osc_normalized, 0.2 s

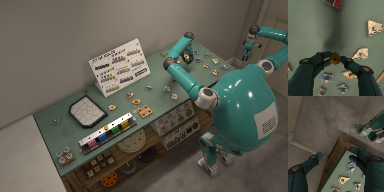R 287 -390 108, 0 0 -100, -51 86 0, 67, tips 0 -43 145, 12 42 147, -12 42 147. L 546 -18 78, 1 0 -100, 96 27 1, 20, tips 0 18 145, 12 -19 147, -12 -19 146. Base. Camera -499 972 1354, 57 -31 -76, -55 -83 -7

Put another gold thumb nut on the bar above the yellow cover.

[0.000, 0.000, 0.000, 0.000, 0.000, 0.000, -0.08, 0.000, 0.000, 0.000, 0.000, 0.000, 0.000, 0.000, 0.000, 0.000, -0.086, 0.329, 0.026, 0.000, 0.000, 0.000, 0.92, 0.000, -0.019, -0.013, 0.000, 0.007, -0.005, 0.000, 0.017, -0.008, 0.000, 0.000, 0.000]
